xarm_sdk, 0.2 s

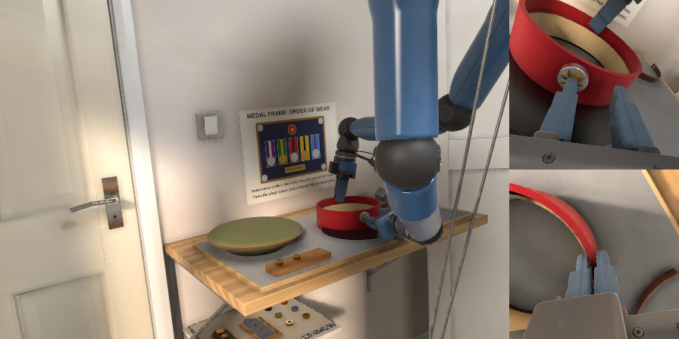R 596 -90 75, 10 19 -98, 90 -44 1, 7. L 395 -36 59, 93 -34 -15, -27 -90 34, 35. Base. Camera -357 777 383, 85 -50 -15, -52 -85 -9
right.set_servo_cartesian([596.2, -90.2, 74.6, 179.4, -12.4, 63.9])
right.set_gripper_position(65)
left.set_servo_cartesian([395.2, -35.9, 59.3, 114.5, -68.4, 47.1])
left.set_gripper_position(315)
base.move(0.0, 0.0, 0.0)

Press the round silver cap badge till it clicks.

right.set_servo_cartesian([594.8, -89.2, 74.7, 180.1, -12.4, 64.0])
right.set_gripper_position(0)
left.set_servo_cartesian([390.9, -34.9, 59.1, 114.7, -68.1, 46.2])
left.set_gripper_position(316)
base.move(-0.2, 0.0, 0.0)
